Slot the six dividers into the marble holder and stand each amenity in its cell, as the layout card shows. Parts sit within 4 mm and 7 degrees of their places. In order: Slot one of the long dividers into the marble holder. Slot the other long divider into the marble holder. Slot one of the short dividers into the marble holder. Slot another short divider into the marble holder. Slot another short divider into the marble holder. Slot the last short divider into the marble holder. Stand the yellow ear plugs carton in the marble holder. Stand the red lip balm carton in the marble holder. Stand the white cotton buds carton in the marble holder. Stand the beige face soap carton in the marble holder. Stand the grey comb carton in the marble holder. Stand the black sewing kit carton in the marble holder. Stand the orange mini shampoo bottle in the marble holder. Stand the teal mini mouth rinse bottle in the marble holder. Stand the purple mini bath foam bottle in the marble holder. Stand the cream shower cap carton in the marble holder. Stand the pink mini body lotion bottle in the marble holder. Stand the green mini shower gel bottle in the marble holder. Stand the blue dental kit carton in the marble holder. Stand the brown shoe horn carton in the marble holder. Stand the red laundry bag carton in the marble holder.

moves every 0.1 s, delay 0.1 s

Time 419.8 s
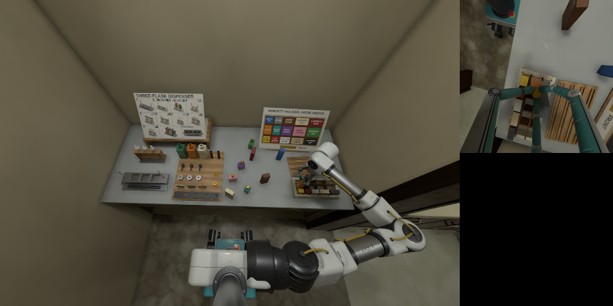C560 R605738344499600493529507596012t500488698i510506699m489507699e641661265

R501502498502500500500
R502503495504500500500
R501505493506500500500
R500506492506500499500
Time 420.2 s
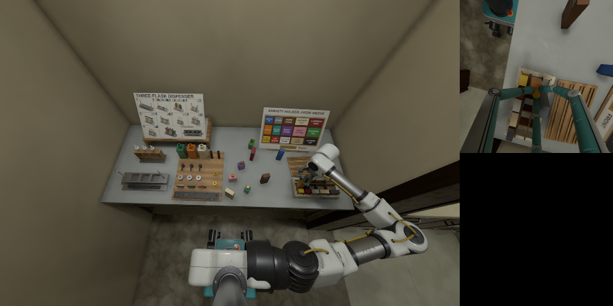C560 R606739344499600496529504596011t500488698i510506699m489507699e641661263

R499508492506500499500
R498512494505500500500
R498515495
R498516497
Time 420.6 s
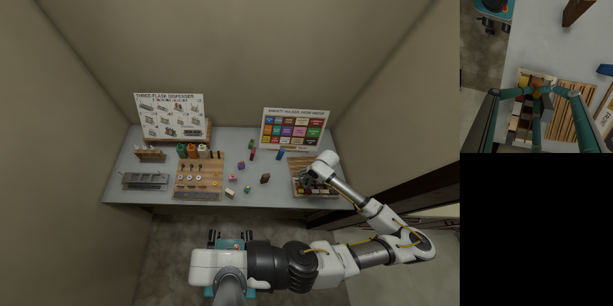C560 R606743343500600502529498596012t500488698i510506699m489507699e642659258

R498515498t500514495i478486489m522487490
R498510499t500511496i482489491m518490492
hold
hold
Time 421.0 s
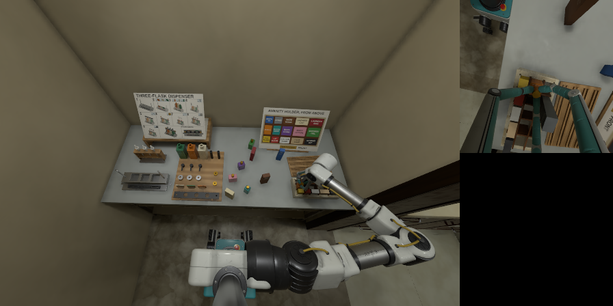C560 R605747342499600503529497596012t500487699i510506699m489507699e642659257

Rt500514495i479488490m520489491
Rt500516495i476487489m522487490
Rt500518493i474485487m525486488
Rt500509497i486492495m513493495
Rt500499500i500500501m500500501
Ri501500500m499500500
Rt500499500i501501500m499501500
Rt500498500i501501499m499501499
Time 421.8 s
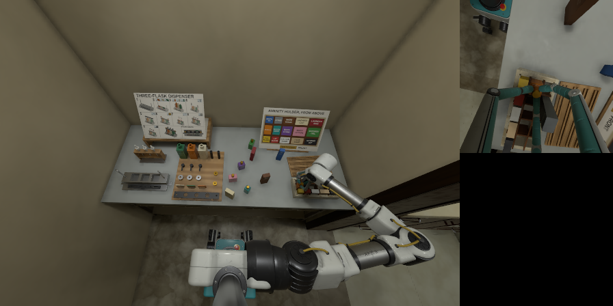C560 R606748343499600503529497596015t500486699i512506700m487508699e642660257

Rt500497500i502501500m498501500
Rt500492500i508505499m493504500
Ri507504500m494503501
Rt500496501i505503500
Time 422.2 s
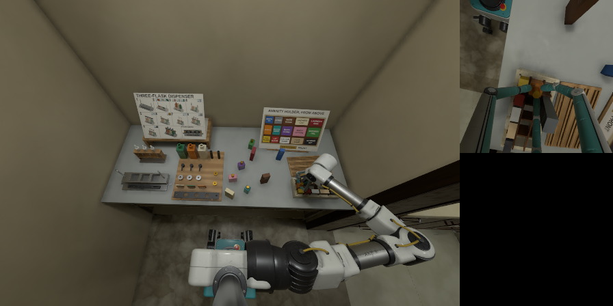C560 R606748342499600503529497596028t500479699i517510699m483511699e642660257

Rt500499501
R497492499m499500500
R495479499
R483467499500494499500
R465459498500482499500
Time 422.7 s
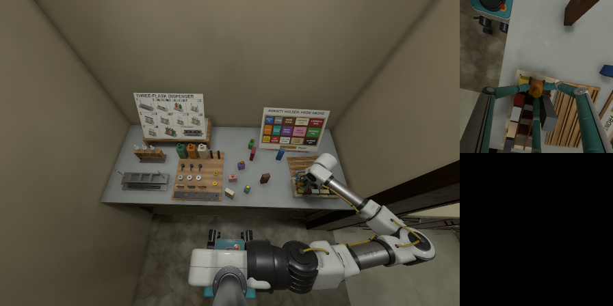C560 R605746342499600503529497596033t500477700i520511699m480511700e642659257

R449461497500467499500
R441469497499454498500
R441479496499445498500
R443487497499441498500e491510533
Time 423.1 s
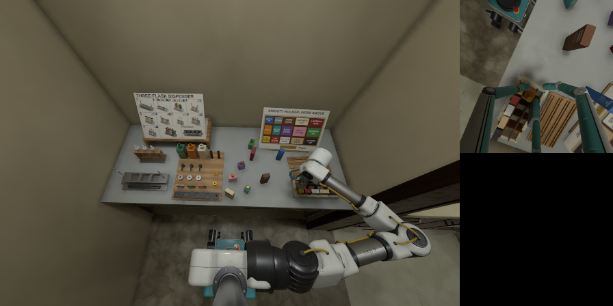C560 R592734342500600503499497600033t500477700i520511699m480511700e641660263

R447492497499440498500
R450495497499440499500
R454497497499444499500
R459498497499450499500
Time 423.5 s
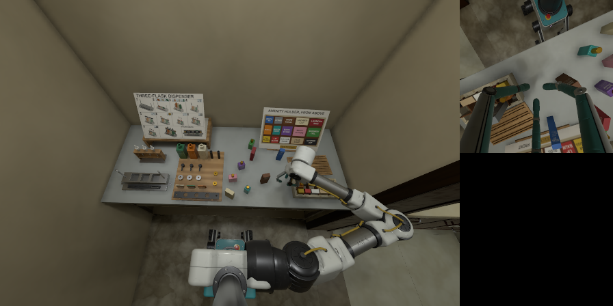C560 R574731341500600502436498577033t500477700i520511699m480511700e638664275

R461499497500452499500
R459499497500449499500
R455501497500444499500e484507530
R451502497499441499500e479509535
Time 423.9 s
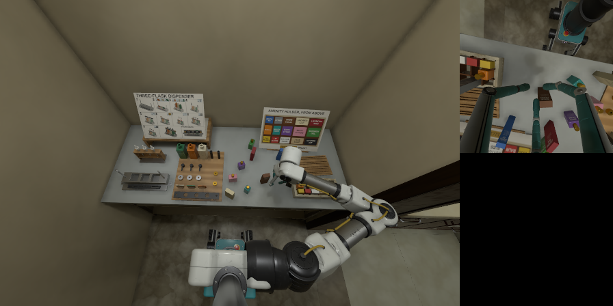C560 R561730340500600502404500528033t500477700i520511699m480511700e633668285

R448504497499439499500e477510536
R445507497499439500500
R443514496499442500500
R441524496499448500500
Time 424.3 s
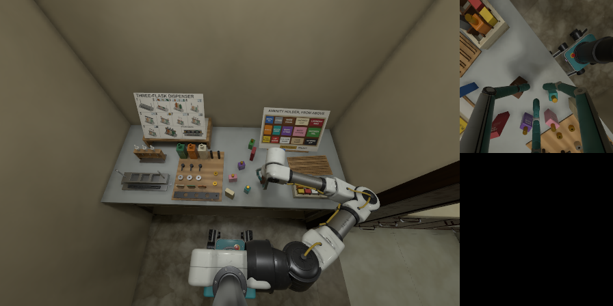C560 R544732339500600501408501460033t500477700i520511699m480511700e624672298

R449531496500460500500
R465533497500476500500
R482526498
R493515498
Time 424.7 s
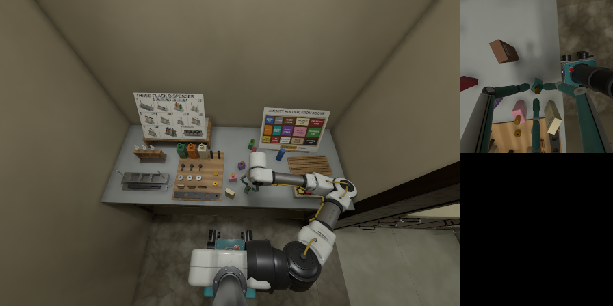C560 R528741338500600500439500421033t500477700i520511699m480511700e613679308

hold
hold
hold
hold
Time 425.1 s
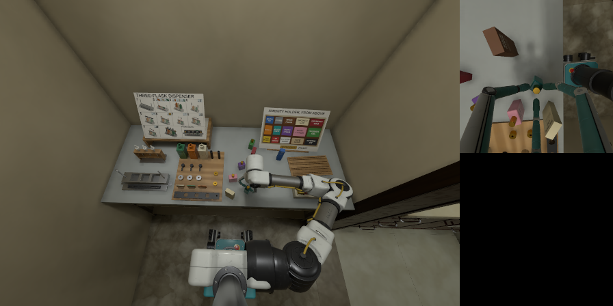C560 R527745338500600500441500419033t500477700i520511699m480511700e612681309

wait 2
R497501499500502500500t500505500i496498500m504498500
R496505500500503500500
R496511500t500505500i496498500m504498500
R498516499t500505500i496498500m504498500
R499515499t500505500i496498500m504498500
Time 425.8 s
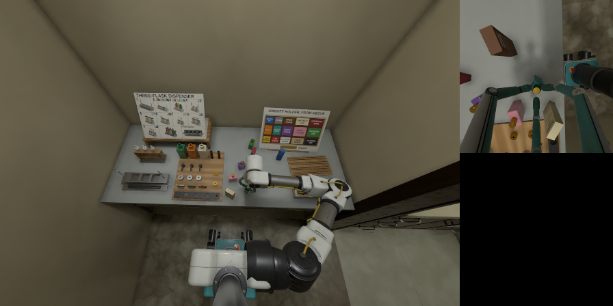C560 R526747338500600500439500421024t500482700i516509699m484509699e612682309

R499510499t500505500i496498500m504497500
Rt500505500i496498500m504497500
Rt500502499i499499499m502499499
Rt500508496i489494495m511494495
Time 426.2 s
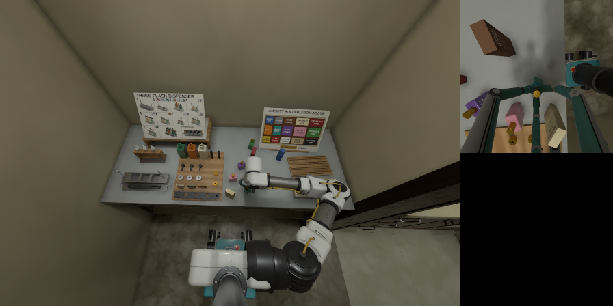C560 R526751339500600500439500421015t500488700i513508700m487507700e611684308

Rt500516493i480488491m520489491
Rt500520492i474485488m526486488
hold
Rt500518493
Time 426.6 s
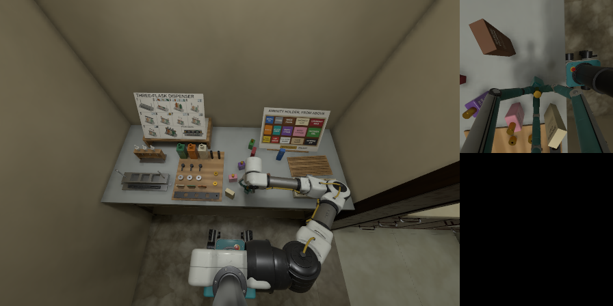C560 R526751338500600500439500421012t500490698i512507699m489506699e611685308

hold
hold
R499488499
R500475499
R503453499
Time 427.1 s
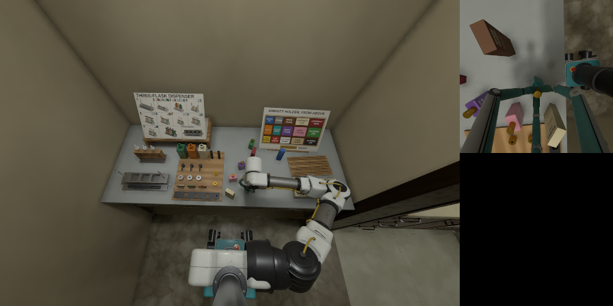C560 R526750338500600500439500421012t500490698i512507699m489506699e611684308

R508437498500502500500
R519428497499511500500
R532428496498521500500e530448486
R551442495497532500500e542448467
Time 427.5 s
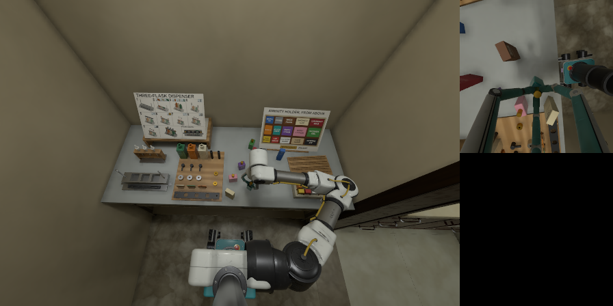C560 R530730338500600500434500425012t500490698i512507699m489506699e614676309

R567459493497540501500t500517494i474486488m526487488e549456447
R577478490497547501500
R582490488497551502500
R584496486496555502500
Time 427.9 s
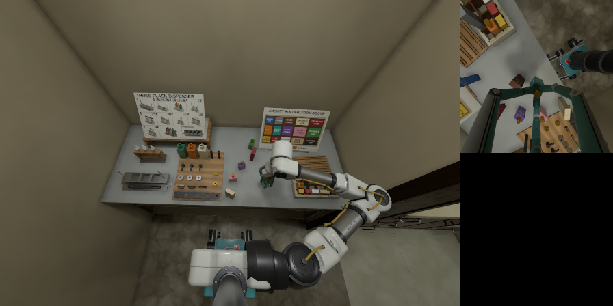C560 R552717336498600498407497463012t500490698i512507699m489507699e629661295

R584498484497557502500
R584499481497558502500
R583498479498559502500
R583498477499559503500m527488488
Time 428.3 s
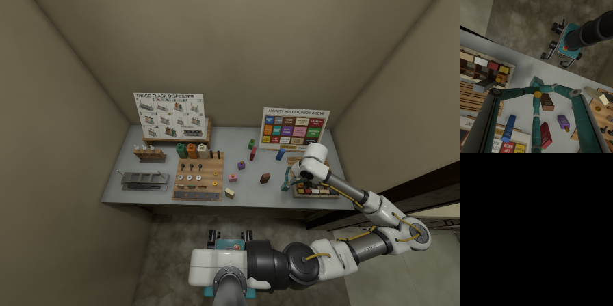C560 R579717331492600497404494527012t500490698i512507699m489507699e641655266

R583498478500558503500
R582498481500556502500
R577498487501552502500
R561498501501544502500
